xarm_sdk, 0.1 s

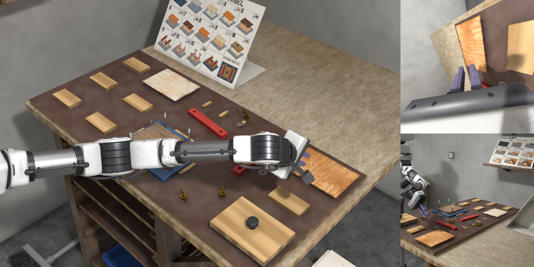R 741 -629 998, 72 -30 -63, -58 25 -78, 13. Base. Camera -219 -718 1837, 72 28 -63, 36 -93 0
arm.set_servo_cartesian([741.1, -628.5, 997.8, -129.1, 0.5, -113.2])
arm.set_gripper_position(104)
base.move(0.0, 0.0, 0.0)

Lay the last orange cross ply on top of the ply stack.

arm.set_servo_cartesian([744.4, -640.1, 967.3, -128.9, 0.5, -113.4])
base.move(0.0, -0.1, 0.0)
